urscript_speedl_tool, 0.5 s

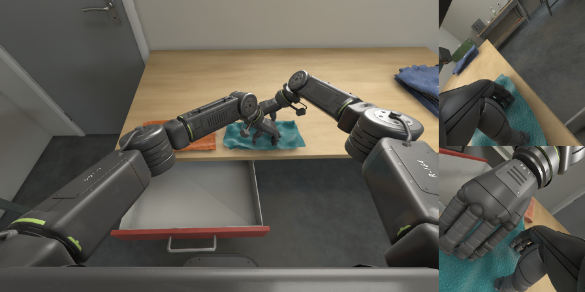R 166 540 488, -2 100 0, -100 -2 0, 56, tips 12 5 104, 17 73 106, 3 74 105, -11 74 102, -23 75 92. L 164 543 400, 1 100 0, -100 1 0, 56, tips 13 -5 104, 18 -74 105, 3 -73 105, -10 -74 103, -23 -75 91. Base. Head 0 54. Camera 1359, 0 82 58, 100 0 0

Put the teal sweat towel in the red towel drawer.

speedl(in_tool([0.000, 0.000, 0.008, 0.00, 0.00, 0.00]), a=5) # right
rq_move(78) # right
set_thumb([0.000, 0.000, 0.000]) # right
set_index([0.000, 0.000, 0.000]) # right
set_middle([0.000, 0.000, 0.000]) # right
set_ring([0.000, 0.000, 0.000]) # right
set_little([0.000, 0.000, 0.000]) # right
speedl(in_tool([-0.001, 0.000, 0.013, 0.00, 0.00, 0.00]), a=5) # left
rq_move(78) # left
set_thumb([0.000, 0.000, 0.000]) # left
set_index([0.000, 0.000, 0.000]) # left
set_middle([0.000, 0.000, 0.000]) # left
set_ring([0.000, 0.000, 0.000]) # left
set_little([0.000, 0.000, 0.000]) # left
set_base([0.000, 0.000, 0.000])
set_head([0.00, 0.00])
